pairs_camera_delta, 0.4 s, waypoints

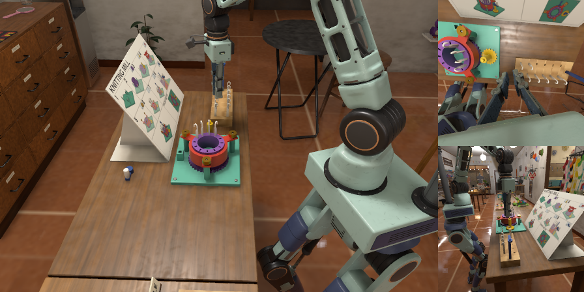R -5 -185 1108, 0 78 62, -30 -59 75, 14. Base. Camera 1573, 0 -78 -63

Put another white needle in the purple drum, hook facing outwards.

position x=+0 y=-14 z=+71 rotation rx=+0.4 ry=+14.3 rz=+11.9
